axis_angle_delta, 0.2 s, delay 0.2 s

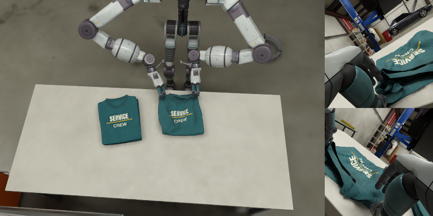R 478 -120 850, 44 18 -88, 81 34 47, 35, tips 21 30 153, 30 86 155, 6 86 154. L 449 111 852, 47 8 -88, -87 -14 -48, 35, tips 21 -31 153, 30 -86 155, 6 -85 154. Base. Camera 1399 15 2638, -41 -6 -91, -8 100 -3

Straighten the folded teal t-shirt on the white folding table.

right position: -0.6 -0.2 1.7; rotation: 0.02 0.03 1.00 0.2; gripper: 3.6; thumb: 0.0 0.0 0.0; index: 0.0 0.1 0.0; middle: 0.0 0.0 0.0
left position: -0.7 0.0 1.7; rotation: -0.11 0.46 -0.88 0.6; gripper: 3.5; thumb: 0.0 0.0 0.0; index: 0.1 0.0 0.0; middle: 0.0 0.0 0.0
base: 0.0 0.0 0.0
